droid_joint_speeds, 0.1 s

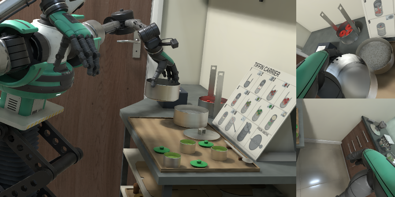R joints 121 100 -58 137 -81 102 -133, 327 -334 311, -1 1 -100, 98 -18 -1, 96, tips 15 -12 123, 21 106 124, 4 106 125, -13 107 122, -28 104 102. L joints 146 74 -123 137 75 -110 124, 396 316 160, 0 -2 -100, -35 -94 1, 96, tips 15 23 117, 22 -119 117, 4 -119 118, -12 -117 115, -28 -108 100. Torso joints 185. Base. Camera 838 -1458 535, -26 94 -23, 95 29 8

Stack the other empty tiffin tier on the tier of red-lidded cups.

[0.00, 0.00, 0.00, 0.00, 0.00, 0.00, 0.00, 0.00, 0.000, 0.000, 0.000, 0.000, 0.000, 0.000, 0.000, 0.000, 0.000, 0.000, 0.000, 0.000, 0.000, 0.000, 0.000, 0.04, 0.93, 0.01, -0.05, -0.80, 0.34, -1.60, 0.00, 0.000, 0.000, 0.000, 0.000, 0.000, 0.000, 0.000, 0.000, 0.000, 0.000, 0.000, 0.000, 0.000, 0.000, 0.000, 0.000, 0.000, 0.000, 0.00]
